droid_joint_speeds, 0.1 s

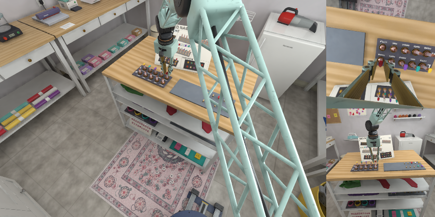R joints -42 60 68 -5 48 46, 792 665 75, 10 0 -99, 0 100 0, 28. Torso joints 216. Camera 44 248 778, 52 31 -80, 51 -86 0

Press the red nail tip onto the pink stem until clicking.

[0.00, 0.00, 0.00, 0.00, 0.00, 0.00, 0.84, 0.000]
